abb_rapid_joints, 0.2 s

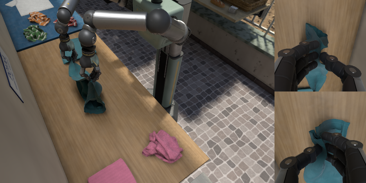R joints 118 27 -123 86 -70 23 -32, 614 -195 1045, 6 1 -100, -100 1 -6, 1, tips 0 -4 141, 23 12 147, 0 14 146, -23 11 147. L joints 133 23 -122 87 -74 31 -33, 610 167 1175, 15 0 -99, 99 -5 15, 0, tips 0 7 143, 23 -11 147, 0 -11 146, -23 -11 147. Torso joints 758. Base. Camera 794 883 1898, -35 -53 -77, -83 56 -1
T_ROB_R: MoveAbsJ [118.3,26.7,-122.6,86.3,-70.1,23.4,-31.9], vmax, fine, tool0;
T_ROB_R: g_MoveTo 0.6;
T_ROB_R: Set_thumb [0.0,-4.3,141.3];
T_ROB_R: Set_index [23.0,11.7,147.1];
T_ROB_R: Set_middle [0.0,14.0,145.7];
T_ROB_R: Set_ring [-23.0,11.3,147.0];
T_ROB_L: MoveAbsJ [132.6,22.8,-121.8,86.9,-74.4,31.4,-33.4], vmax, fine, tool0;
T_ROB_L: g_MoveTo 0.5;
T_ROB_L: Set_thumb [0.0,7.2,142.8];
T_ROB_L: Set_index [23.0,-10.6,146.6];
T_ROB_L: Set_middle [0.0,-11.0,145.6];
T_ROB_L: Set_ring [-23.0,-11.3,146.6];
Set_torso [758.3];
Set_base [0.0,0.0,0.0];

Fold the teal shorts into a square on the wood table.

T_ROB_R: MoveAbsJ [117.8,25.3,-122.9,83.7,-69.7,23.3,-33.0], vmax, fine, tool0;
T_ROB_R: g_MoveTo 0.0;
T_ROB_R: Set_thumb [0.0,3.8,137.4];
T_ROB_R: Set_index [23.0,11.4,147.0];
T_ROB_R: Set_middle [0.0,-2.9,137.7];
T_ROB_R: Set_ring [-23.0,11.1,146.9];
T_ROB_L: MoveAbsJ [133.9,20.7,-121.8,82.3,-75.3,31.9,-34.8], vmax, fine, tool0;
T_ROB_L: g_MoveTo 0.0;
T_ROB_L: Set_thumb [0.0,-3.4,137.6];
T_ROB_L: Set_index [23.0,-11.0,146.7];
T_ROB_L: Set_middle [0.0,4.0,138.6];
T_ROB_L: Set_ring [-23.0,-11.7,146.7];
Set_base [0.0,0.1,0.0];
